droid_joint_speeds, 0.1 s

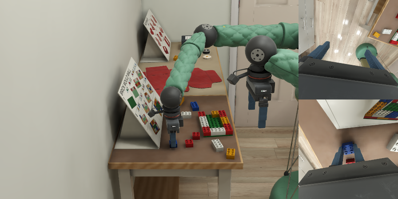R joints 98 -4 -107 70 -77 77 68, 810 280 22, 0 -1 -100, 4 -100 1, 30. L joints 120 86 -92 111 -78 115 -153, 561 612 311, 0 0 -100, 0 -100 0, 110. Torso joints 487. Camera 870 1673 894, 2 -90 -43, -100 1 -6

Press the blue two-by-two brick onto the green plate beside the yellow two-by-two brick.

[0.15, 0.24, 0.04, 0.43, 0.02, 0.01, 0.17, 0.81, 0.00, 0.00, 0.00, 0.01, 0.00, 0.00, 0.01, 0.00, 0.000]
